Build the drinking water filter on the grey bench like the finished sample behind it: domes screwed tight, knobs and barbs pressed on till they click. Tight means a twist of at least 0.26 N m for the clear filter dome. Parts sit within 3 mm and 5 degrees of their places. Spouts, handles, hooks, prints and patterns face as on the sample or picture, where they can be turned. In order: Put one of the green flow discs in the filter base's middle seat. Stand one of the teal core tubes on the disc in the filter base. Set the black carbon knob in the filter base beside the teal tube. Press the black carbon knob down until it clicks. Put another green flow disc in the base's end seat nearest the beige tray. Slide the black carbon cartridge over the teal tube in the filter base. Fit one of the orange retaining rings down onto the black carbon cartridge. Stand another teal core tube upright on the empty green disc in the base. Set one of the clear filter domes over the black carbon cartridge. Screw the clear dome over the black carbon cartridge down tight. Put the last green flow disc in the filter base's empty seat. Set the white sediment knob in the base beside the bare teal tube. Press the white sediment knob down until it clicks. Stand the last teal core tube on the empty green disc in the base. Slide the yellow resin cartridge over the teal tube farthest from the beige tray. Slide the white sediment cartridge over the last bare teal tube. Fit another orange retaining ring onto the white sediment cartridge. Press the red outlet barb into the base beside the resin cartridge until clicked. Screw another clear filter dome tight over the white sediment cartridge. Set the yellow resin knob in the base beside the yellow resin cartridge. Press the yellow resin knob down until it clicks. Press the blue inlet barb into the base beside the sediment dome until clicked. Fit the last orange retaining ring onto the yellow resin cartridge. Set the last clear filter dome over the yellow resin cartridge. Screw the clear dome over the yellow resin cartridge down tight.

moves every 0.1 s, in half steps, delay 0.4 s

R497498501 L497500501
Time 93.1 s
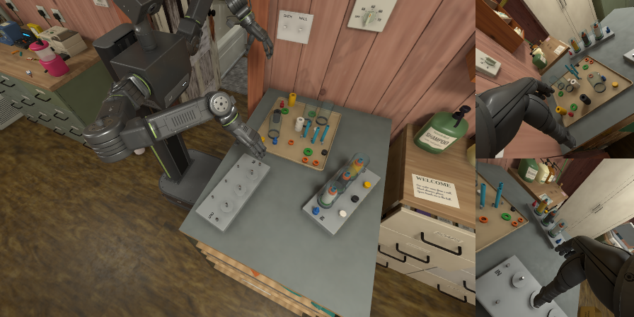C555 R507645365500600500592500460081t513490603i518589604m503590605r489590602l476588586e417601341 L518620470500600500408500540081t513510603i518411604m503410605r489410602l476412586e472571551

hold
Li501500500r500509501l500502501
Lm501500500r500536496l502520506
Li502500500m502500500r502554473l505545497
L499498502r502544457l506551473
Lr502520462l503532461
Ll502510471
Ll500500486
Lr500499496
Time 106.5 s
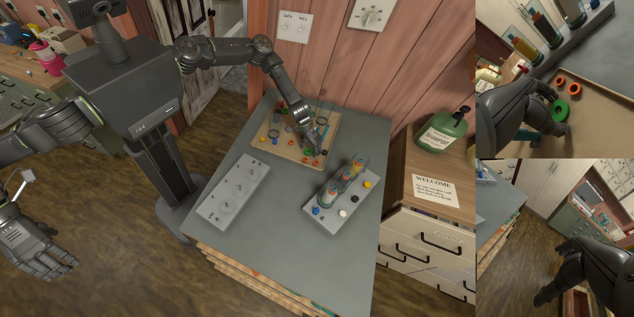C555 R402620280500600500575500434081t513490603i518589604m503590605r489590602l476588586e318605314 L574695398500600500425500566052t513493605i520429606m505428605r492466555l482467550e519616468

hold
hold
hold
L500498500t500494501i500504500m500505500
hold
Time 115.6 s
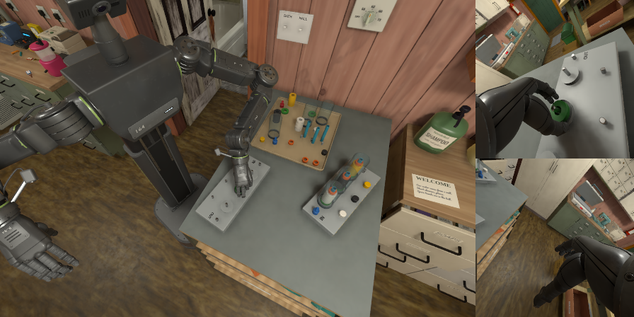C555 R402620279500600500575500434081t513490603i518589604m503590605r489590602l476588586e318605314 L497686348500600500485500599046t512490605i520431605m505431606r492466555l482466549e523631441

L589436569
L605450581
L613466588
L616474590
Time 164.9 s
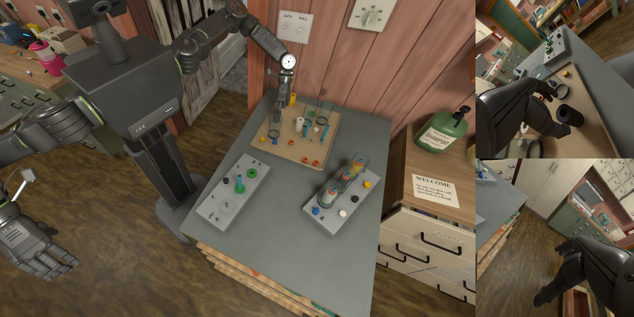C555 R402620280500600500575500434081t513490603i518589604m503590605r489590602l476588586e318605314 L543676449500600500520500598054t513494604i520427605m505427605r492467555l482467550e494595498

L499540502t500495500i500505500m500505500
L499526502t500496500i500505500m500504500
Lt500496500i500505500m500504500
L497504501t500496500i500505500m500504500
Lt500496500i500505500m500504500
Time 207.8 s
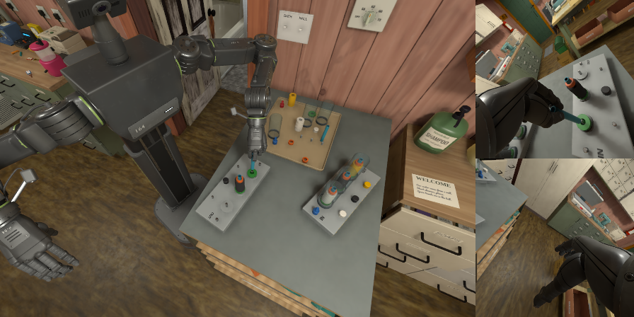C555 R402620279500600500575500434081t513490603i518589604m503590605r489590602l476588586e318605314 L509657366500600500503500600004t513471604i520457605m505451605r491464547l482465543e523612463

L496508502
L498506503
L499504502
hold
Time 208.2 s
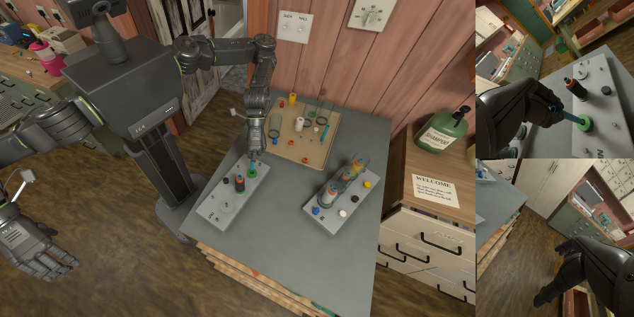C555 R402620279500600500575500434081t513490603i518589604m503590605r489590602l476588586e318605314 L509657366502600498503502600004t512471604i520457605m505451605r491464547l482465543e522613463

Lt501488496i499502499m499509495
hold
hold
hold
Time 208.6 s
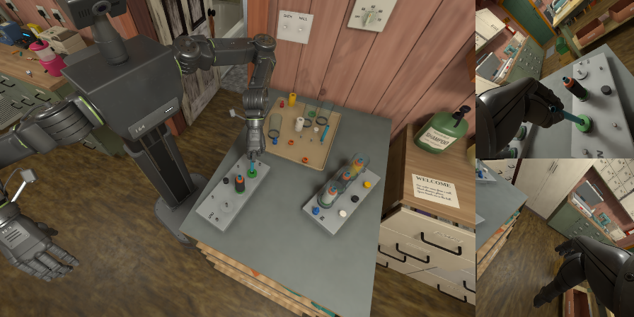C555 R402620279500600500575500434081t513490603i518589604m503590605r489590602l476588586e318605314 L509658366502600497503503600004t512471604i520457605m505451605r491464547l482465543e522613464

L500500500
L500506500
L500512500
L502516501
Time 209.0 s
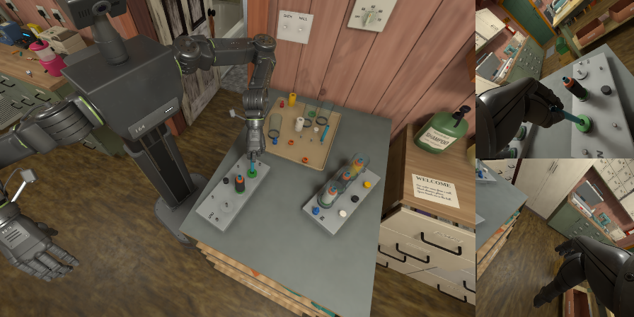C555 R402620279500600500575500434081t513490603i518589604m503590605r489590602l476588586e318605314 L509659366502600497503503600004t513471604i520457605m505452605r491464547l482465543e522613464

L502516501
hold
hold
hold
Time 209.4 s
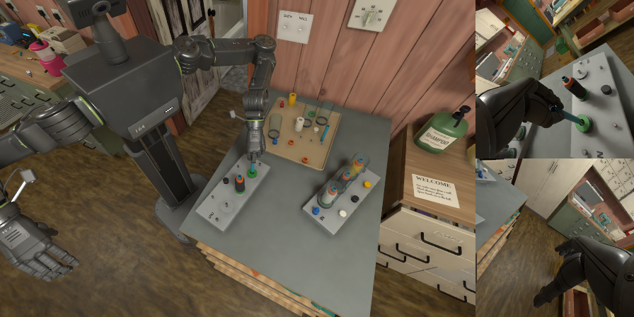C555 R402620279500600500575500434081t513490603i518589604m503590605r489590602l476588586e318605314 L509660365502600497503503600004t513471604i520457605m505452605r491464547l482465543e522613463

Lt498489496i499501500
L498504503
hold
Lt498491497m500507497
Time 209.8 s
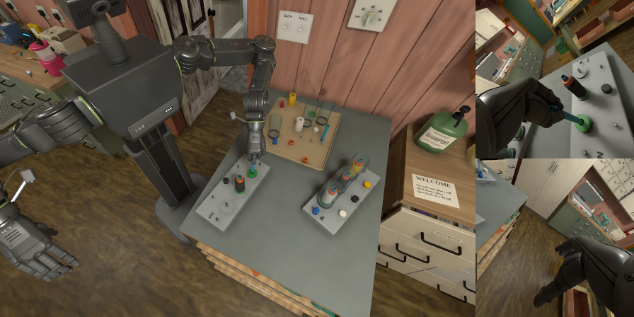C555 R402620279500600500575500434081t513490603i518589604m503590605r489590602l476588586e318605314 L509661365502600497503503600003t514471604i520458605m505452604r491464547l482465543e522614463

L501502503t499496499i500501500m500503499
L502496501t500501500i500499500m500499500
L502474501503500502500
L501446498505500503500t500502500i500498500m500499500
L502444482505500503500t500502500i500497500m500498500
L503464460t500504500i500494500m500496500
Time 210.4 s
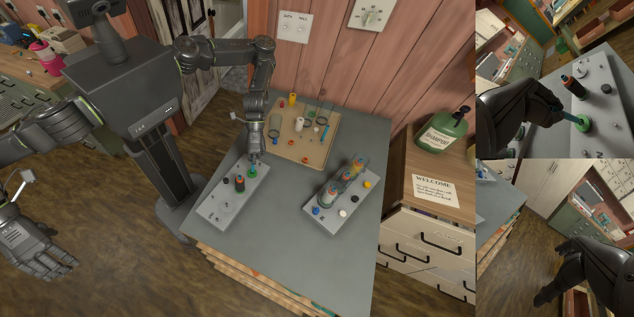C555 R402620279500600500575500434081t513490603i518589604m503590605r489590602l476588586e318605314 L509661365502600497503503600004t514471604i519457605m505451605r491464547l482465543e522614463

L505486458t500510500i500485500m500490500r500502502l500501501
L503498472t499508500i500486500m500492500r500502505l501502504
Lr500501504l500501503
Lm501498500r500500503l501501505
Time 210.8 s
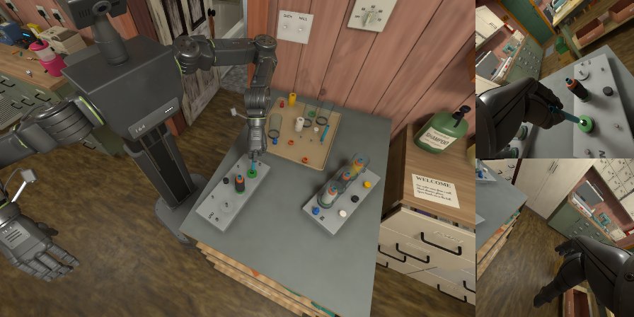C555 R402620279500600500575500434081t513490603i518589604m503590605r489590602l476588586e318605314 L510655365501600499502501600008t514473604i519455605m505449605r491464547l482465543e523613462

hold
Lr500500502l501501503
L505500496503500502500e505494489
L518502483511500509500r500500502l500500501
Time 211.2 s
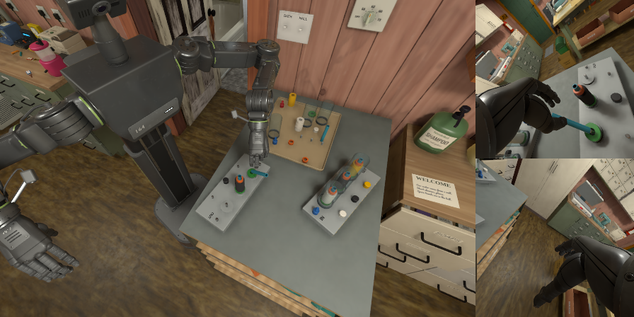C555 R402620279500600500575500434081t513490603i518589604m503590605r489590602l476588586e318605314 L510654359500600500502500600028t513482604i519441605m505440605r491466551l482466546e525614456

L533504469520500517500l500500501
L547506458528500524500r500500502
L552510454534500528500
L549510455538500530500e515492399
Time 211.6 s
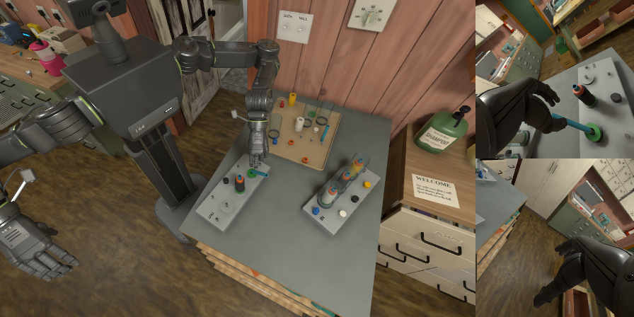C555 R402620280500600500575500434081t513490603i518589604m503590605r489590602l476588586e318605314 L510654359500600500502500600030t513482604i519440605m506439605r491466553l482467549e525614456

L544514459538502530500e513476395
L537514466538502530500e509464398
L531518472538500530500e502466401
L524520480538500530500e497468402
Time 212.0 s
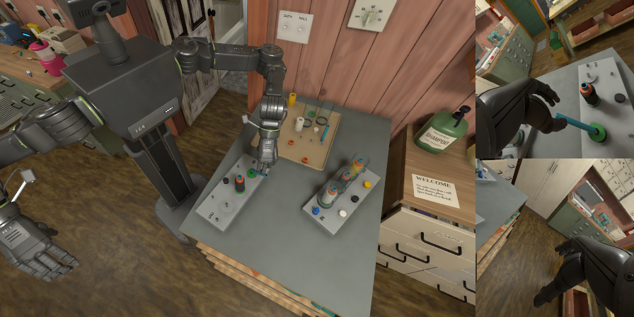C555 R402620279500600500575500434081t513490603i518589604m503590605r489590602l476588586e318605314 L517655353489598514503486599030t513482604i519440605m506439605r491466555l482467550e528614445

L517524487539500529500e491468403
L510526495539500529500e486462407
L504524500535500526500e482452414
L501520506529500522500e482452423
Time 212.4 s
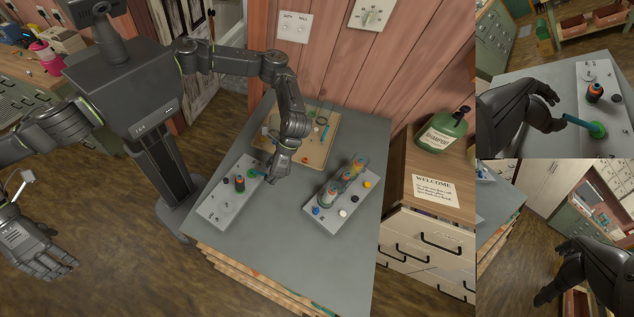C555 R402620279500600500575500434081t513490603i518589604m503590605r489590602l476588586e318605314 L523657348472589535509466594030t513482604i519440605m506439605r491466555l482467550e529610428

L501512506519498514500e484460441
L501506506e491476464
hold
L501500503502500501500
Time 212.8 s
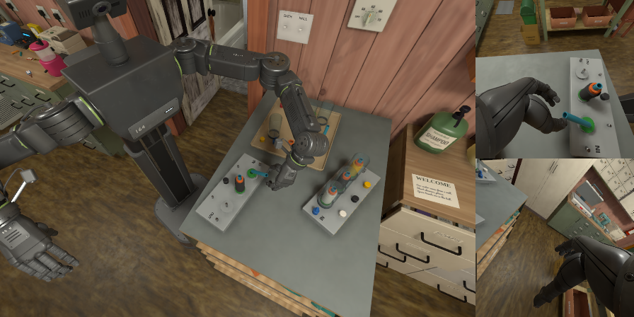C555 R402620279500600500575500434081t513490603i518589604m503590605r489590602l476588586e318605314 L524661347458573553516449584030t513482604i519440605m506439605r491466555l482467550e528604413

hold
hold
hold
L491510515t500499500i501501500m500501500
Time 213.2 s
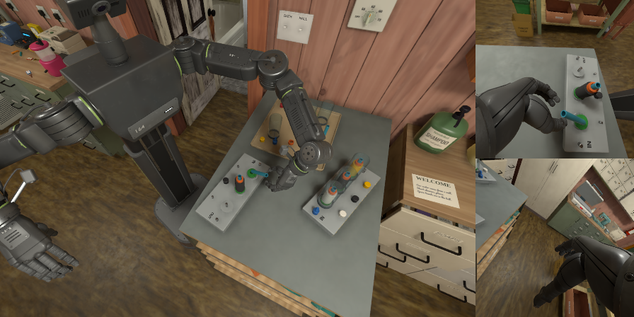C555 R402620279500600500575500434081t513490603i518589604m503590605r489590602l476588586e318605314 L524663347453566559519443580030t513482604i519440605m506439605r491466555l482467550e526599406

L482522529t500496500i501504500m500504500
L478528536t500496500
L478526531t500496500i500504500m500504500
L485518521t500496500i500505500m500504500
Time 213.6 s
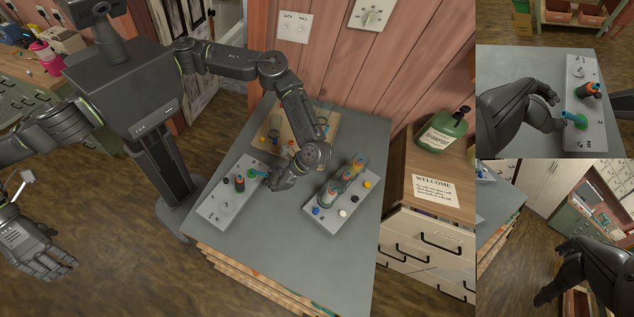C555 R402620279500600500575500434081t513490603i518589604m503590605r489590602l476588586e318605314 L524663347453565559520442579030t513482604i519440605m506439605r491466555l482467550e526599406

Lm500504500
Lt500497500i500505500m500504500
Lt500497500i500505500m500504500
Lt500496500i500505500m500504500
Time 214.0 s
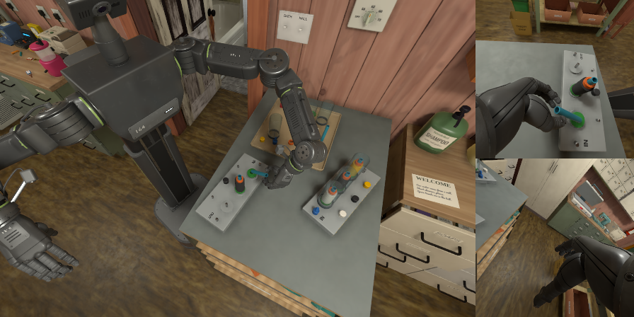C555 R402620279500600500575500434081t513490603i518589604m503590605r489590602l476588586e318605314 L521666351453565559519442579022t513478604i520444605m506443605r491466555l482467550e527600410

Lt500496500i500505500m500505500
Lt500496500i500505500m500505500
Lt499500500i499503500m499500500
Lt500494498i499502499m499501499l500500499
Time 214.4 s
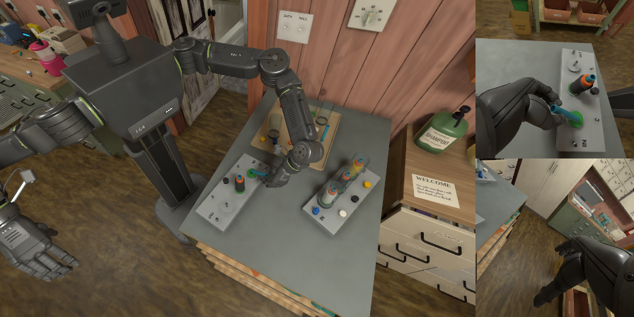C555 R402620279500600500575500434081t513490603i518589604m503590605r489590602l476588586e318605314 L520668352453565559519442579013t513475604i520449605m506448605r491466555l482467550e527600412

Lt501488496i498503498m499504498r500500498l500500498
L499496506496500495500t502487496i499504498m500505498l501500498
L494490510487500490500t501491497m500504498r500500498l501500498
L490482517478500482500t501493498r500500498l501499498
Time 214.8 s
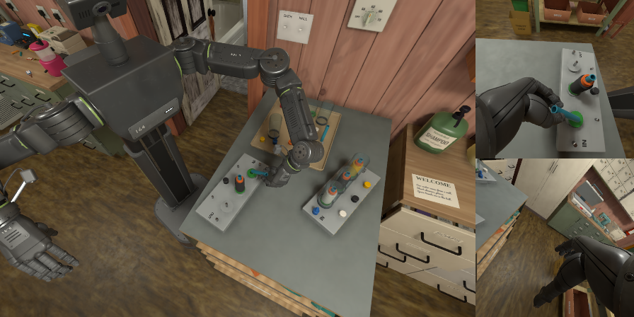C555 R402620279500600500575500434081t513490603i518589604m503590605r489590602l476588586e318605314 L520668352453565559519442579008t513474605i521454606m506451606r491466555l482467550e527600412

L484474523470500477500m500505498r500500498e513458574
L479472530464500471500t500493498r500500498l500500498
L476472532462500470500
L473474533461500469500t500492498r500500498l500500498
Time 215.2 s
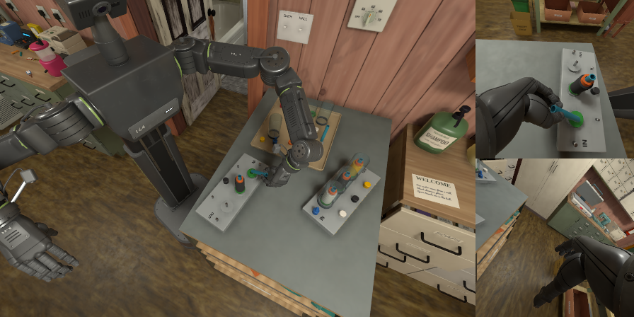C555 R402620279500600500575500434081t513490603i518589604m503590605r489590602l476588586e318605314 L520667352454567558518444580006t513471604i520453605m505451605r491466553l482467548e528599413

L472476534459500470500t500491497r500500498
L471480536459500470500t500490497i499505498m500505498r500500498l500499498
L471484536459500470500r500499498
L468486537459500470500t500489496m500506497
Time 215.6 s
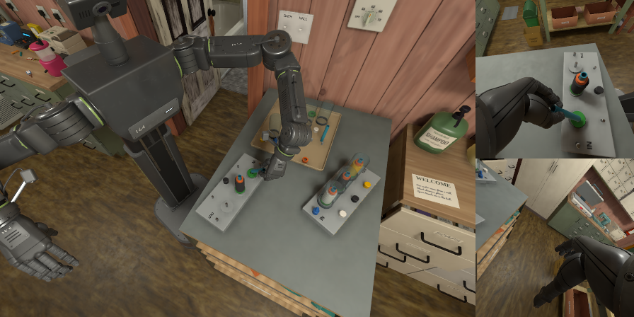C555 R402620279500600500575500434081t513490603i518589604m503590605r489590602l476588586e318606314 L518664356465583544511457589006t513471604i520454605m505451605r492466551l482467546e530592427

L468490537461502471500l500499499
L471492532466502475500i498505498r500499499e483526577
L477494526473502479500e485526566
L484496518481500486500r500499499e488520542
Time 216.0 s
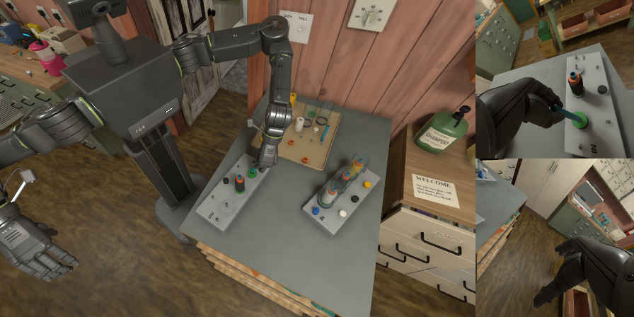C555 R402620279500600500575500434081t513490603i518589604m503590605r489590602l476588586e318605314 L514661360481595524505476597006t513471604i520454605m505451605r492466549l482466544e529589442

hold
hold
hold
hold
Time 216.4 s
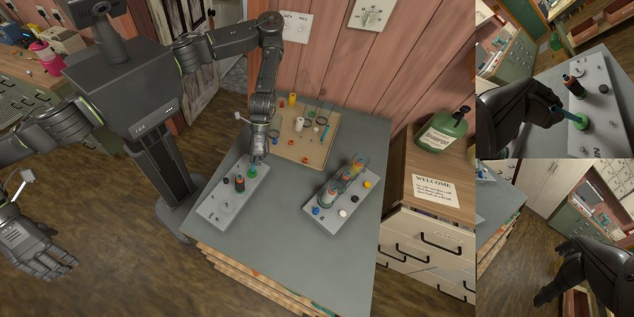C555 R402620280500600500575500434081t513490603i518589604m503590605r489590602l476588586e318605314 L510660365496600505503495600006t513471604i520454605m505451605r492465548l482465543e526592455

hold
Lt501483494i498508497m499509496
L500500500t501479492i498510496m499510495
L500502500t501479491m499511494
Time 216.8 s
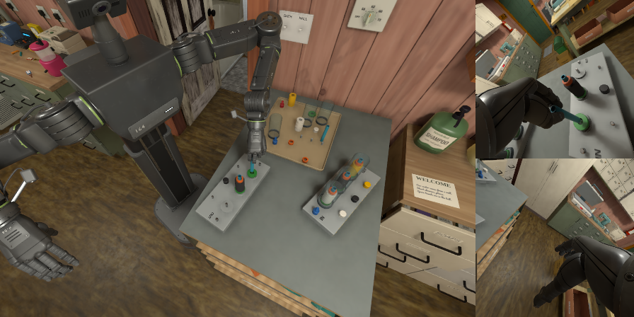C555 R402620279500600500575500434081t513490603i518589604m503590605r489590602l476588586e318605314 L509660366499600500503500600006t513471604i520454605m505451605r492464547l482465543e525593458

L500506500i498511495m500512494
L500510500i498510496
L499512502
L501512503
L501510503
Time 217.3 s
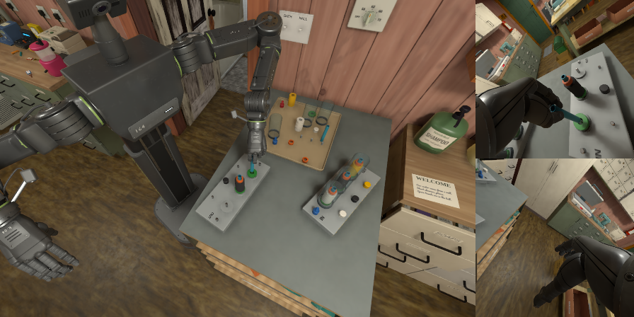C555 R402620279500600500575500434081t513490603i518589604m503590605r489590602l476588586e318605314 L509660365499600500503500600004t513470604i520454605m504451605r492464547l482465543e526593458

hold
hold
hold
L497514501506500499500t501476489i497512494m500514492
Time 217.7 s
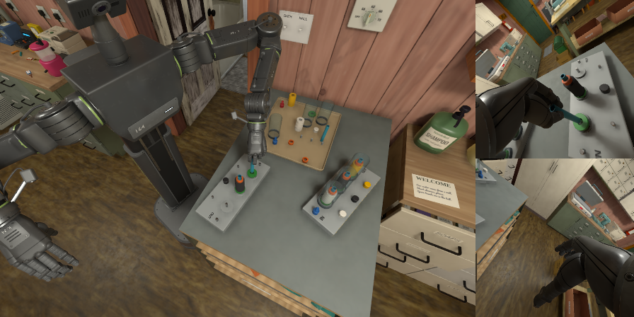C555 R402620279500600500575500434081t513490603i518589604m503590605r489590602l476588586e318605314 L509661365499600500503500600004t513470604i520455605m505451605r492464547l482465543e526593458

L496522500511500497500m500515492
L496526500511500497500
L496528502t504475489i498510496
L500526504t505477489i499505498m503518490
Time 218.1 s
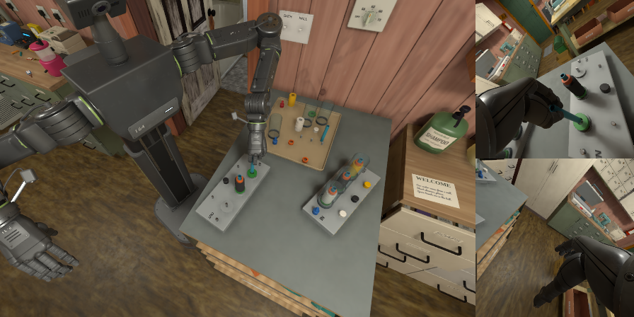C555 R402620279500600500575500434081t513490603i518589604m503590605r489590602l476588586e318605314 L510662365499600500503500600004t513470603i520455605m505451605r492464547l482465543e526593458

L500522507t505480490i499505498m505514493
L501520510494500501500
L499518509491500504500
L497516505491500504500i499505498m500512495
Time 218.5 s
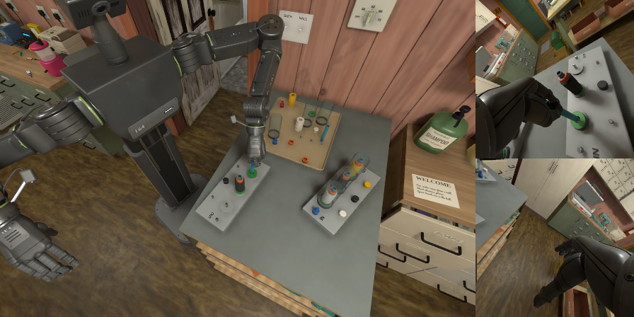C555 R402620279500600500575500434081t513490603i518589604m503590605r489590602l476588586e318605314 L509665365501600505503495600000t511463602i518461602m500451605r492464547l482465543e527593454

hold
Lt505486492
Lt505485492m500512495
hold
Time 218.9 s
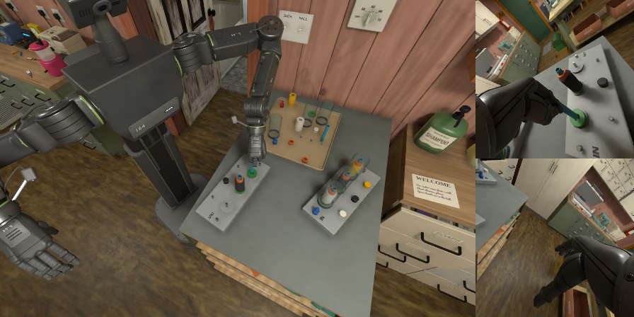C555 R402620280500600500575500434081t513490603i518589604m503590605r489590602l476588586e318605314 L510666366502600501503499600000t511458599i518464601m505454603r492464547l482465543e526595456

hold
L500498500
L500490500i498506497
L500484500
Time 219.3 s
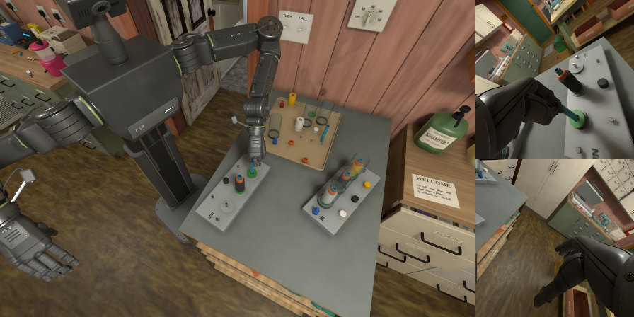C555 R402620280500600500575500434081t513490603i518589604m503590605r489590602l476588586e318605314 L510667366501600499503501600000t511457599i519464602m502458602r492464547l482465543e526596457

L498480499
L498482499
hold
Lt503488493
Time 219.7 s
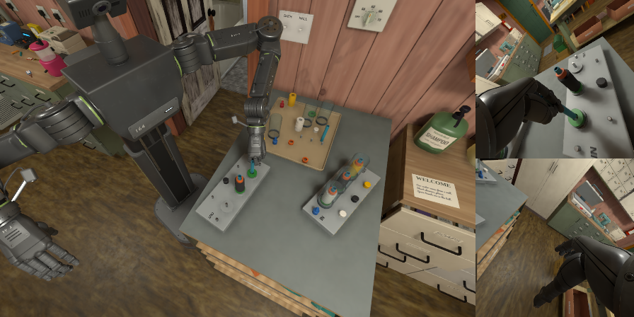C555 R402620280500600500575500434081t513490603i518589604m503590605r489590602l476588586e318605314 L510667367500600500503500600000t512456599i519464602m502461602r492464547l482465543e526596458

hold
Lm501502499
hold
L499496502t503492495i497504498m501500500
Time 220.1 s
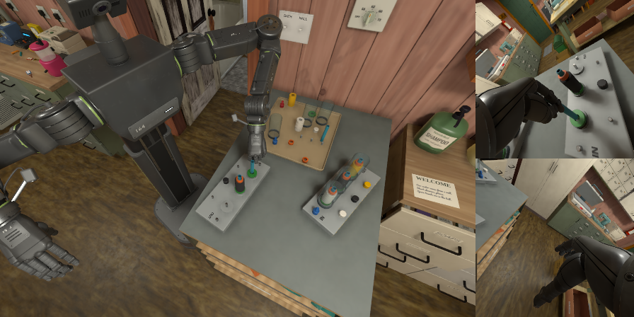C555 R402620280500600500575500434081t513490603i518589604m503590605r489590602l476588586e318605314 L510665367500600500503500600000t513454599i519464602m504465600r492464547l482465543e526595458

L499492506t502494497i498503499m501499501
L499482509t502496499m501499501
L500472507t502498500i499503499m500497503
L500460504t501498500
L498452503t501499500
L498460503i499504499
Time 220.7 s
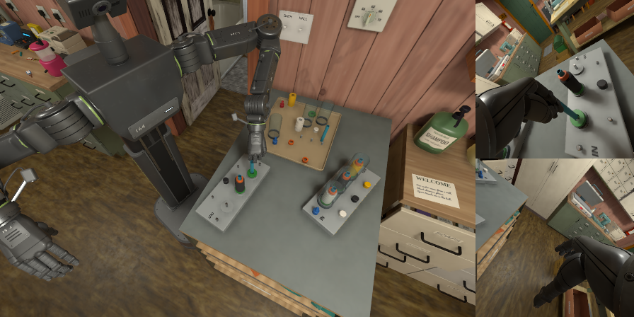C555 R402620280500600500575500434081t513490603i518589604m503590605r489590602l476588586e318605314 L510664367500600500503500600000t513454599i519462603m504466599r492464547l482465543e525595459

Lt502500500
hold
Lt501500500i498504498m501497503r500499499
Lt500508503i500499500m501493505l500499499
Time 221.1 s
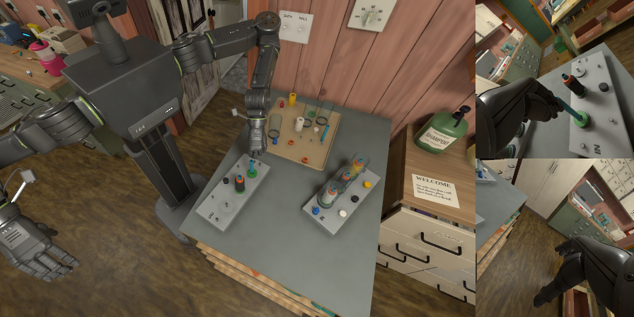C555 R402620279500600500575500434081t513490603i518589604m503590605r489590602l476588586e318605314 L510658367500600500503500600000t512454600i519461604m504466599r492464547l482465543e524593461

L499496502t499509502i501499500m500492505r499500500l500499500
L498490503t499514503i502493502m500486506r500502502l501501502
L497486498t498522503i503485503m500482506r500501504l501502505
L496488483t498527504i502480503m500477507r500501507l501502506
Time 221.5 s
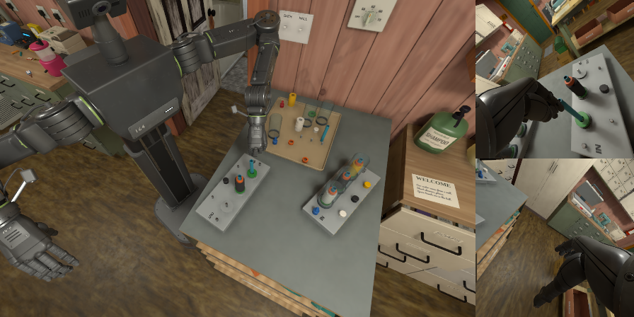C555 R402620279500600500575500434081t513490603i518589604m503590605r489590602l476588586e318605314 L510656368500600500503500600000t513455600i519461605m504466600r492464547l482465543e524593462

L492494467t497526504i502482502m499479507r500501506
L490498454t498513501i500490500m500486502l500501503
L488502450t500504500i499496499
L489504453t501501501m501496500r500500501
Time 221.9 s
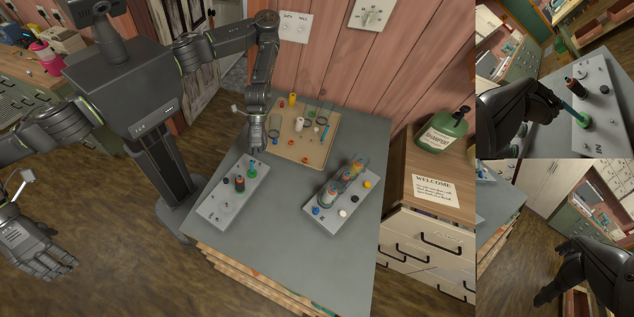C555 R402620280500600500575500434081t513490603i518589604m503590605r489590602l476588586e318605314 L510655367500600500503500600000t514463600i522452606m504460601r492465550l482466546e524592462

L490504463i499500499
L493502477
hold
Lt501500500i499500499m501500499
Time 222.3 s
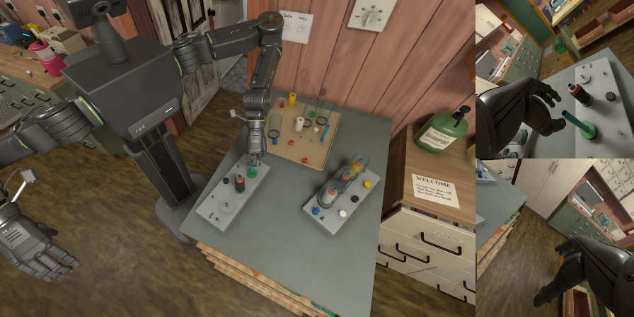C555 R402620279500600500575500434081t513490603i518589604m503590605r489590602l476588586e318605314 L508655360500600501503499600030t511482603i522439607m504440606r492466555l482467549e527591455

hold
L501500503t501500501
hold
L502506501
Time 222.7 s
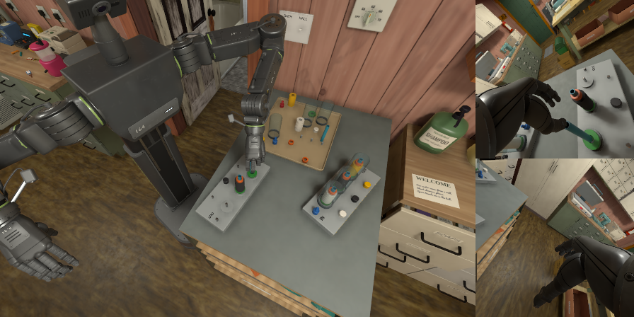C555 R402620279500600500575500434081t513490603i518589604m503590605r489590602l476588586e318605314 L508655356500600500503500600030t512482604i521439605m505440605r492466555l482467550e528591449

L504514500
L504520500
L503520502
L502516504
L501512506
L503512511
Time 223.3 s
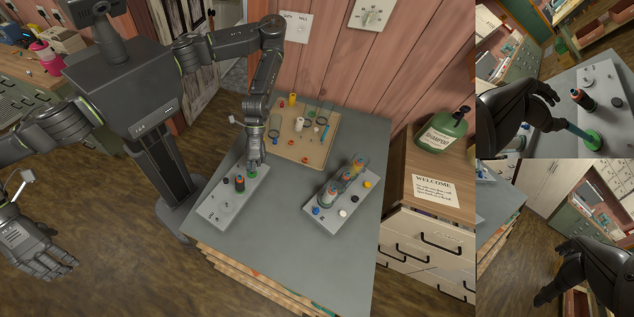C555 R402620279500600500575500434081t513490603i518589604m503590605r489590602l476588586e318605314 L508657356500600500503500600030t513482605i520439605m506440605r492466555l482467550e528591448

L504514517
L503512523t500504500
L501512524
L501514522t500509501
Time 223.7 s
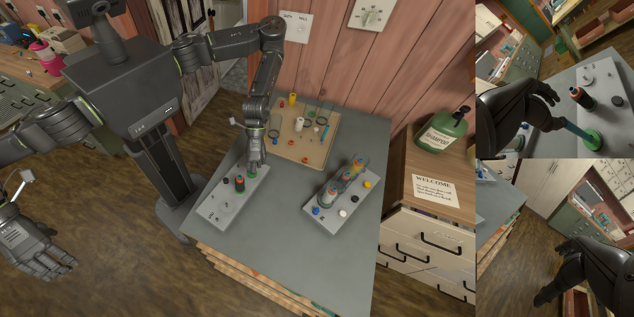C555 R402620279500600500575500434081t513490603i518589604m503590605r489590602l476588586e318605314 L508658356500600500503500600028t513480604i520439605m506440605r492466555l482467550e528592448

L500518516t500510502
L501522510t500511502
L502524508t500511502
L505526508t501511502e500506500
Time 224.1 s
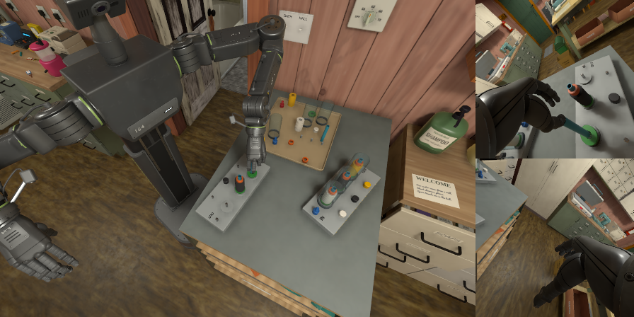C555 R402620279500600500575500434081t513490603i518589604m503590605r489590602l476588586e318605314 L508658358500600500503500600024t512476603i520439605m506440605r492466555l482467550e528593450

L506526509t501511502e500504500
Lt501509502
L506516506
hold
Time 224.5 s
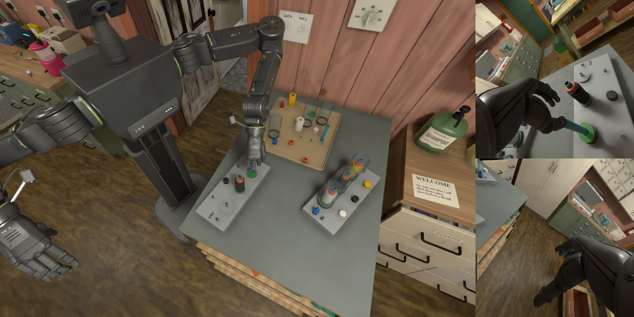C555 R402620279500600500575500434081t513490603i518589604m503590605r489590602l476588586e318605314 L509660359500600500503500600028t512480603i520439605m506440605r492466555l482467550e528594451

Lt500504501
hold
Lt500503501
L502508504
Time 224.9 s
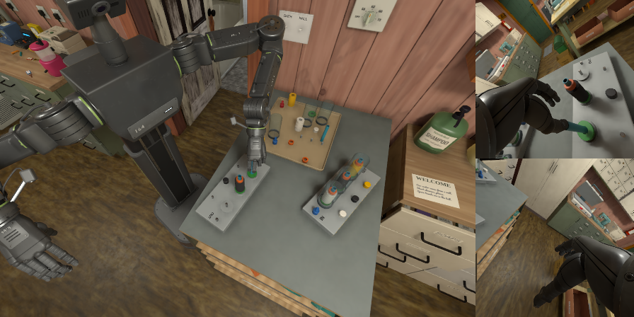C555 R402620279500600500575500434081t513490603i518589604m503590605r489590602l476588586e318605314 L509662360500600501503499600033t513485605i520439605m506440605r492466555l482467550e528593451

L501492503t500502501
L499476502t500502501
L497468501
L497468501t500499500
L496478502t500497499
Lt500496499
